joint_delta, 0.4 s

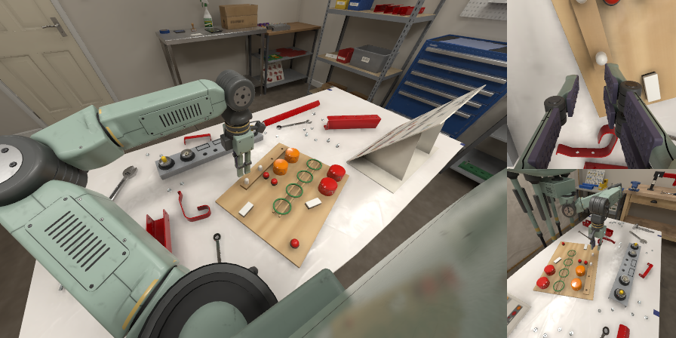R joints -36 108 76 120 68 93 0, 577 -184 101, 0 0 -100, -100 -5 0, 28. Torso joints 577. Base. Head -29 48. Camera 225 -38 505, 59 -32 -74, -48 -88 0

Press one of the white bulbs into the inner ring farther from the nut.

R517504499508493493475500 E500500
